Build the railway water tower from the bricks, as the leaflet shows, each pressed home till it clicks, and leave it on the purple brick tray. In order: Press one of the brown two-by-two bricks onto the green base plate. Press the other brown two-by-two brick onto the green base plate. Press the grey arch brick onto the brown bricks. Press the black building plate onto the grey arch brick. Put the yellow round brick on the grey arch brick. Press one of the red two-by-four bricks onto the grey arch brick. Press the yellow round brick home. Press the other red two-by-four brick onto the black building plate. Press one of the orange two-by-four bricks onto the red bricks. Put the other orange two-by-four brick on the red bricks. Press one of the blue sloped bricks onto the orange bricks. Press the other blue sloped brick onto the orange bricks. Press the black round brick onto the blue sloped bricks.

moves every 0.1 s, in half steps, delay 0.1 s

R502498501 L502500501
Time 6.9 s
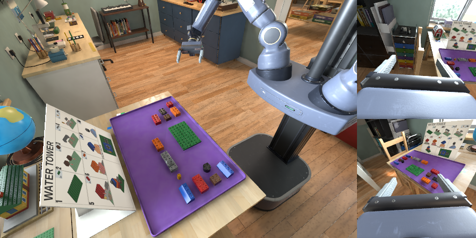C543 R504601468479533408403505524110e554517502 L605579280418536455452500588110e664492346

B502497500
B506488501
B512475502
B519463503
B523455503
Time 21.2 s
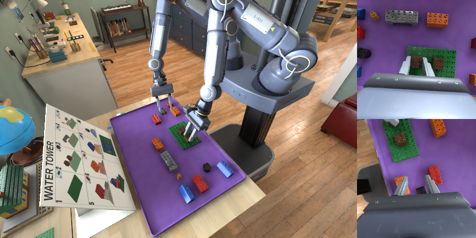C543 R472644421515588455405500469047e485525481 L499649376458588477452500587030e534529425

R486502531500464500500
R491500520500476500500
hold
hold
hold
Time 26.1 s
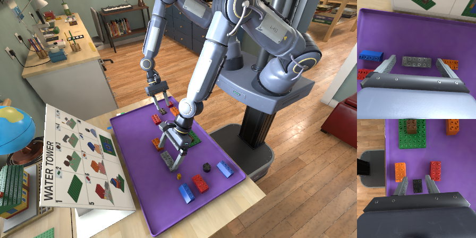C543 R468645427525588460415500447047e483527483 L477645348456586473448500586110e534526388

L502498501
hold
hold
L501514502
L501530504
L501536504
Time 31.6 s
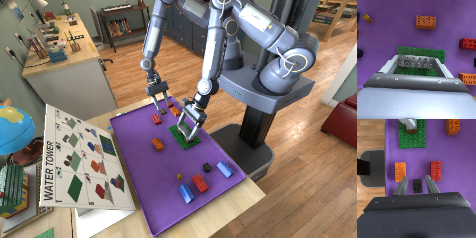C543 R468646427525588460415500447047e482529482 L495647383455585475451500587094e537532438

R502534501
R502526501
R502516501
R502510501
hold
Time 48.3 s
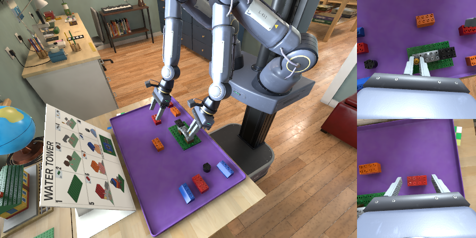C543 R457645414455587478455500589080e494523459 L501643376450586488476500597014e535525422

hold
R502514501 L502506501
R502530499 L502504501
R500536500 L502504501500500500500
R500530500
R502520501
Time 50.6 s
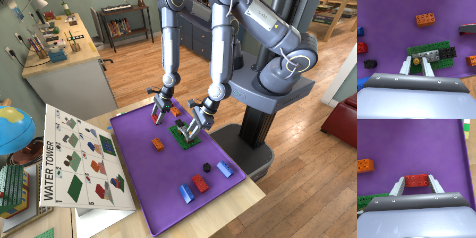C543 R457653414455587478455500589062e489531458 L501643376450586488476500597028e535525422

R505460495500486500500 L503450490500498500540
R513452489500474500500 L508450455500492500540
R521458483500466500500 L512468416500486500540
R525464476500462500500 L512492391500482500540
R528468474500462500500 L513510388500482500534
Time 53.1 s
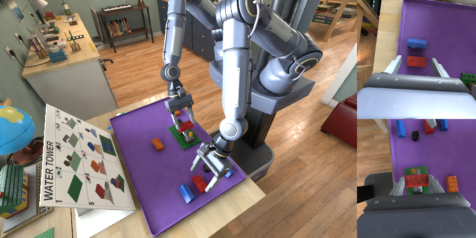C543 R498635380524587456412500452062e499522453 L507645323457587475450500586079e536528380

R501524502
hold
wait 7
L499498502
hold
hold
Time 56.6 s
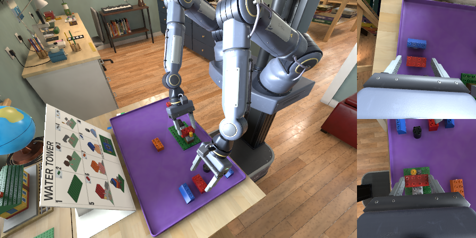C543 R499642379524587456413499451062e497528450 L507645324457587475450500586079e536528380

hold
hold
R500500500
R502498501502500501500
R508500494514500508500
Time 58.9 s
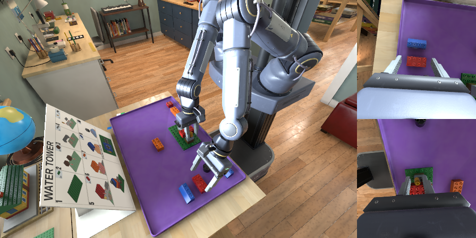C543 R504644375504600492413500451032e530528425 L507645324457587475450500586079e536528380

hold
hold
hold
R501500502
R501502502
R501506502
R501508502
R501510502
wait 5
R501508502 L499516504
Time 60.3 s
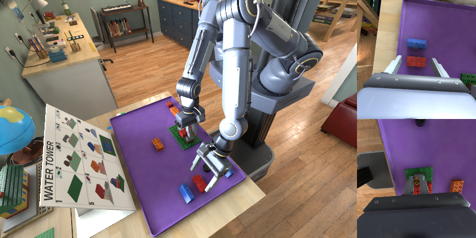C543 R504644375504600492413500451014e530528425 L507645324457587475450500586079e536528380

R501504502 L499532504
L499536504
L499528502
R501502502500500500500 L501520502
L501512502
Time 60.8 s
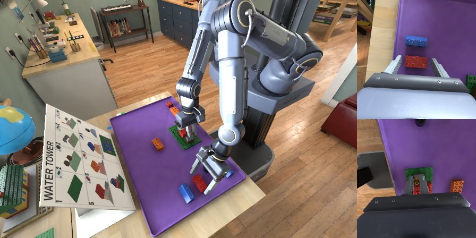C543 R504644375504600492413500451014e530528425 L507652324457587475450500587079e532534380

L501504502
hold
hold
R501502502500500500514 L501498502500500500472
L501500502
hold
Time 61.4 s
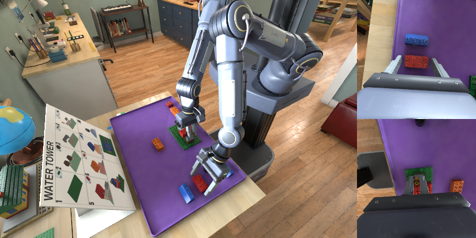C543 R504644375504600493413500451014e530528425 L507653324457587475450500586079e532536380

hold
hold
hold
hold
hold
R499474502500502500500 L498478506498508499500
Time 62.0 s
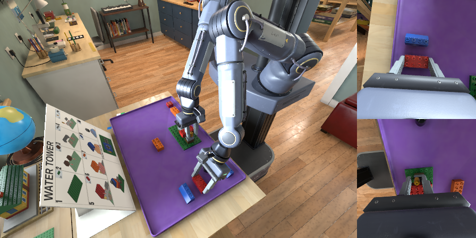C543 R504644375504600493413500451028e530528425 L507654324457587475450500586062e531536380

R498454508498506499540 L496458514498514499500e515468506
R494456521494518500540 L495452528500524500500e518462509
R488474536491530502540 L491460541500532500500
R484488543491536504540 L489466549500536500500
R481494547491538504540 L488468553500538500500
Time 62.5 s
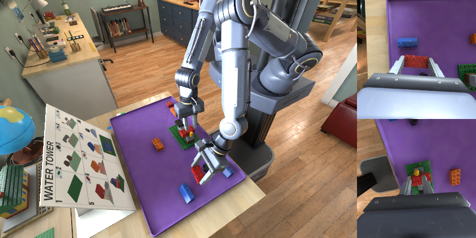C543 R502636380502599488406497466032e531521430 L505645330453587484468500595062e535528382

R482500545491538504540 L488474555502538501500
R481502547489538503500 L487476557502538501500
R483504547489538503500 L487478559500538500500e506484518
R483504547489536503500 L489478559500538500500e503486521
R483506547491536504500 L489482559500538500500e503488519
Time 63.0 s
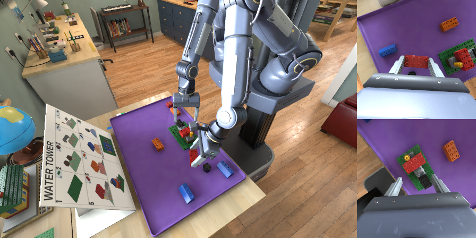C543 R497637392493598479400493501080e531514436 L502638345450587501502500600062e538522385

R483506547491538504500 L489484557500538500500e504490518
R483508547491538504500 L489484559500538500500
R481508547489538503500 L490484560500538500500
R483508547489536501500 L490486560500538500500
R481508547489536501500 L490488560502538501500
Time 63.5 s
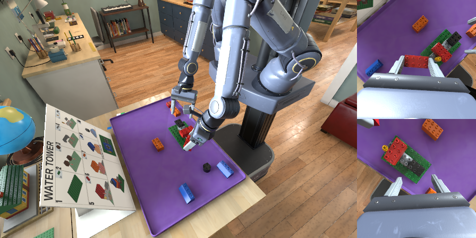C543 R492639404482595474407492535080e526512441 L499634360453587518536500593062e540518391

R483510547491538504500 L488490561500538500500
R483510547491538504500 L490490560500536500500e493502525
R483510549491538504500 L490492560500538500500
R481510547489536503500e450510534 L490494560500538500500
R483510547489536503500e452514535 L490498560500538500500
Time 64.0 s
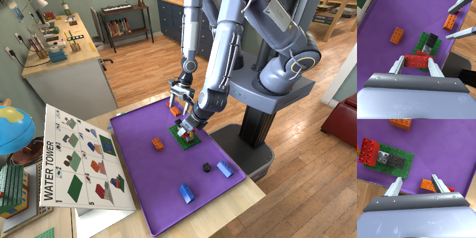C543 R487642416471592474425494565080e513512449 L496632375462587533566500575062e539517396

R486510546491536504500e454516533 L493502558502536501500
R485510548491538504500e454518531 L493510556502538501500
R485510542491534502500e462518525 L494520548500534500500
R491506525494520500500e477512515 L496528530500522500500
L501532513
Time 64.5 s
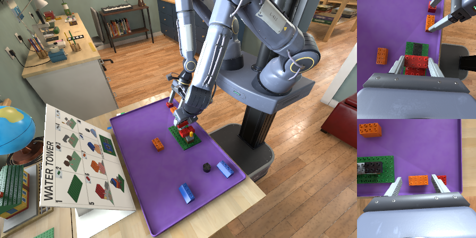C543 R482644428461589477449500586080e502516458 L493635389475587543587500550062e536520401

L501522502
L502508501
L502500501
R501500502
hold
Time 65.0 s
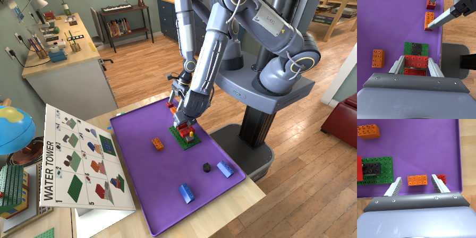C543 R482645428461589477450500586080e501516459 L493639390476586544587500549062e534524400

hold
hold
L503500495
L504502491
L504504493
L503506497
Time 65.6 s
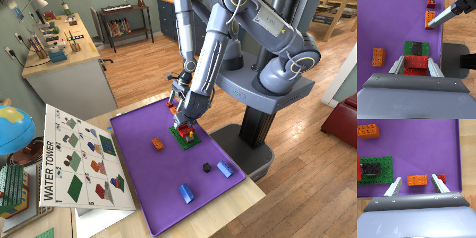C543 R482645428461589477450500586080e500516459 L493639389476586544587500549062e534524400

R502498501 L502506501
L502508501498500499500
L502508501
L502510501
L502514501
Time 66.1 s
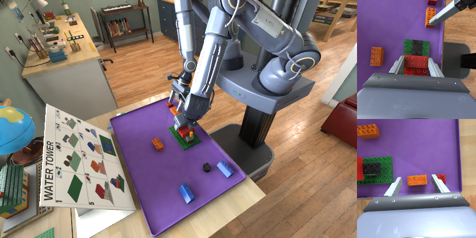C543 R482645428461589477450500586080e501516459 L494642389476587543587500549062e533525399

L502518501498500499500
L502516501
hold
hold
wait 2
R500516500 L502508501
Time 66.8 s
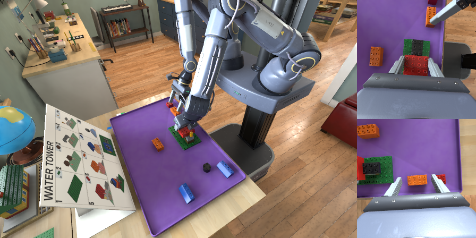C543 R482645428461589477450500586080e500516459 L494643389476587544587500549062e532526399

R500532500 L502504501500500500500
R500538500 L502502501
R501530498e472536497
R502522501e474528505
R502512501e479520509
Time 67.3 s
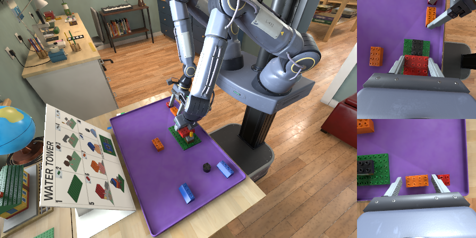C543 R482652428461589477450500586080e495524457 L494643389476587544587500549062e533526398

R502504501
hold
hold
R500498500500500500472 L502502501500500500514
R500500500
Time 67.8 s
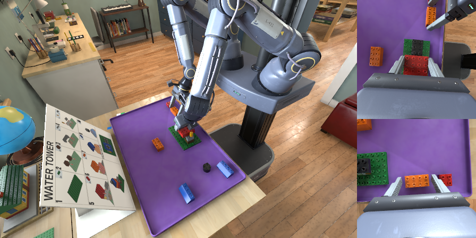C543 R482654428461589477450500586080e492526458 L494643389476587544587500549062e533526398

hold
hold
hold
hold
hold
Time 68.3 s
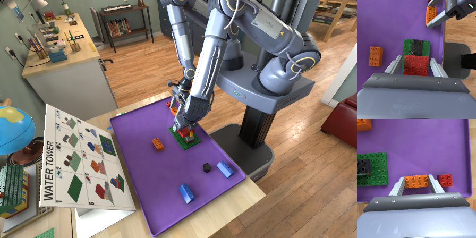C543 R482654428461589477450500586062e492526458 L494643389476587544587500549076e532526398

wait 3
L502474499500498500500
R502496501 L502452492500494500503e519472515
R502478499 L500450475500482500500
R506456493 L499468458500470500500
R512440476 L498482444499462502500
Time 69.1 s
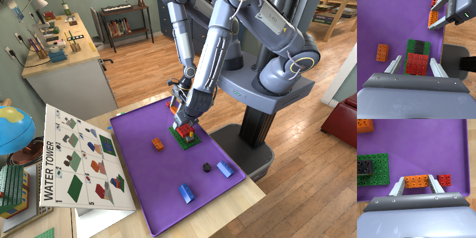C543 R482651427461589477450500586062e493524459 L493635385472587541582500557078e536522400

R520434456 L500492438499462502500
R525436436 L500500436500462500500
R529444421502502501500 L499502434500462500500
R533456416 L499504434499460502500e495508480
R536464412499502502500 L500504436499462502500
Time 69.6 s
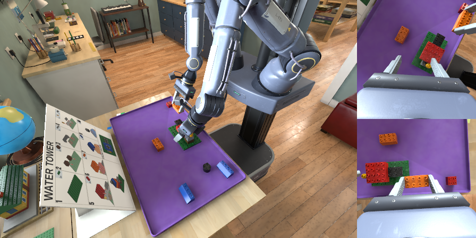C543 R488635412461589478450499587062e514510452 L493634368459586529558500582079e538520394

R534472412 L500508438499462502500
R537480408 L500508438499460502500
R535494414 L500510436500460500500
R531508430 L500510438500462500500
R518520457 L502510436499462502500e491518485
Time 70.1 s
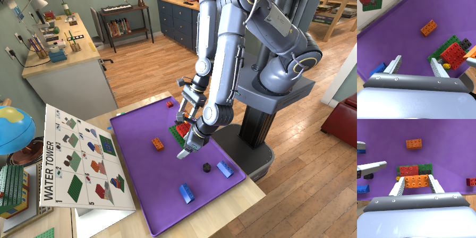C543 R497631389460589478451499587062e526510442 L493637351451586513525500597079e537522388

R508526484 L504512439498462501500
R502518499 L502512438498462501500
L502512438499462502500
L502512436500462500500
L504512439500462500500e489524489
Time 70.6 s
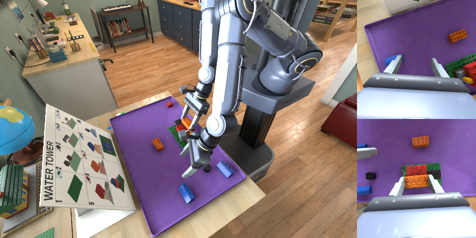C543 R499635385460589478451499587062e527515437 L493640334448585495490500600079e535527383

L504512439499462502500
L504512439499462502500
L503514441500464500500
L503512451498468499500
L503506472498480501500
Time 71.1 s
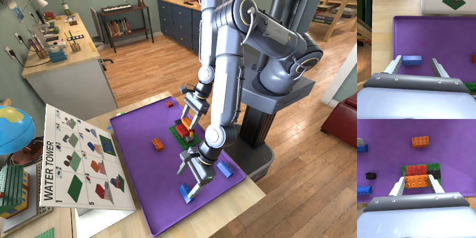C543 R499635385460589478451499587062e527515437 L494644317453585478458499591079e533532379

L502500492
hold
L499498502500500500500
hold
L501498502
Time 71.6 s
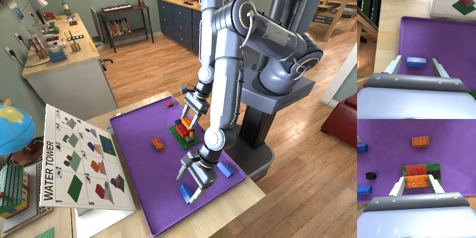C543 R499635385460589478451499587062e527515437 L494645315454585475452500588079e533534378

hold
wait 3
R499502502499502498500
R499506502
R499508502
R501506502
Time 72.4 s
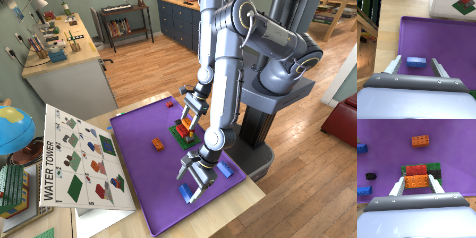C543 R498636385461589478452500588062e527515437 L494645315454585475453500588079e533534378

R501506502
R501508504
R501510502
R499512502501500498500
hold
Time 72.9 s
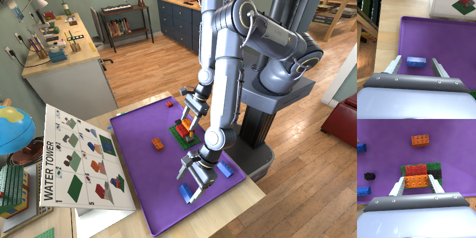C543 R498637385460589478452499587062e527516435 L494645315454585475453500588079e533534378

R499510502
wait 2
R499514502
R499520502501500498500
R499522502
R499522502501500496500
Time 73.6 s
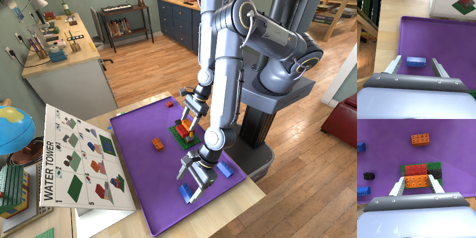C543 R498638385461589478451500587062e526517435 L494645315454585475453500588079e533534378

hold
hold
hold
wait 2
R501514502501500498500
R501506502500500500514
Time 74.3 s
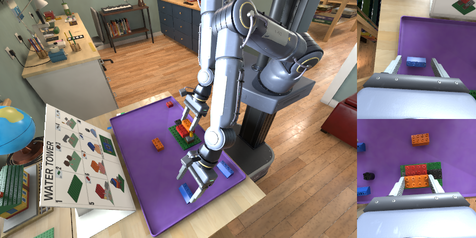C543 R498638385461589478451500587062e526517435 L494645315454585475453500588079e533534378

R501504502
R501502502
hold
hold
hold
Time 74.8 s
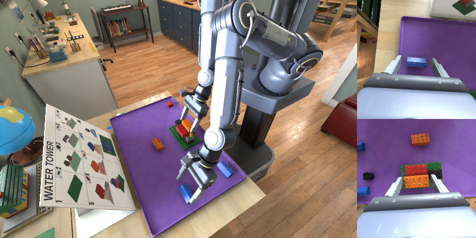C543 R498638385461589478451500587076e527517435 L494645315454585475453500588079e533534378

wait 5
R499500504
hold
hold
hold
R502476501
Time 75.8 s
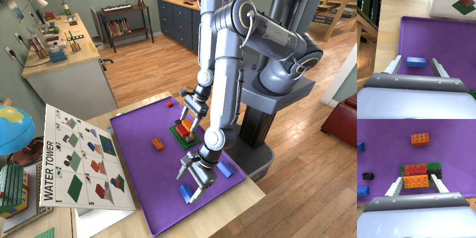C543 R498638385461589478451500587076e527517435 L494645315454585475453500588079e533534378

R496456499498500499503
R467454491498500501500
R435466479498498506500
R415488469498498506500
R410510466497498505500
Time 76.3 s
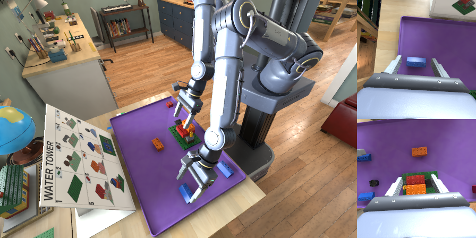C543 R489630382459588477451500587079e521514441 L494645315454585475453500588079e533534378

R409524468496498507500e461548482
R413534471496498507500e465554476
R422542473496498507500
R438548477496498507500
R462544486
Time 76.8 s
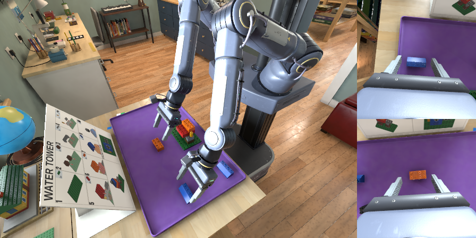C543 R467638373455585474450500586079e510526437 L494645315454585475453500588079e533534378

R483536495
R496518499
hold
hold
hold
R501500502
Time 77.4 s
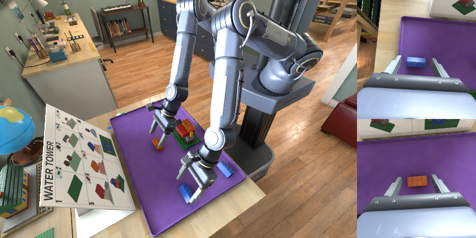C543 R463644372454584473449500586079e508534433 L494645315454585475453500588079e533534378

hold
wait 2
R501514502
R501530502
R501536502
R502530501
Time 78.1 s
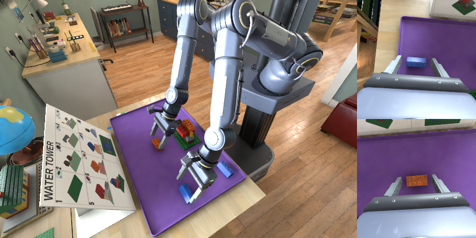C543 R463649372454584473449500586079e509536431 L494645315454585475453500588079e533534378

R501522502
R501514502
hold
hold
hold
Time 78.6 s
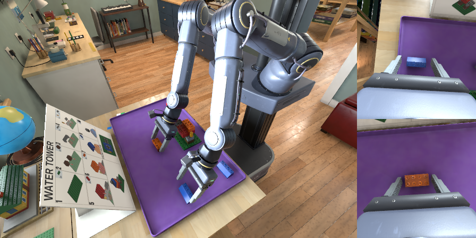C543 R463653372454584473449500586079e509540429 L494645315454585475453500588079e533534378

R499498502499500502472
hold
R501500502
hold
hold
hold
